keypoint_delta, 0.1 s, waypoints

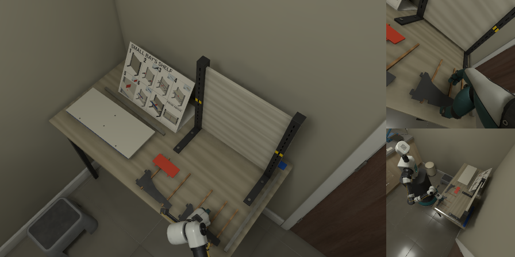R 37 1336 351, 3 100 3, 70 -4 72, 65, tips 15 7 124, 24 87 125, 6 87 125, -10 40 66, -21 39 60. Base. Camera 1410, 1 86 52, 100 -2 0

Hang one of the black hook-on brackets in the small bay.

R499520500504500503497500498t500499500i500500500m500500500r500500499l500500500 B500500500
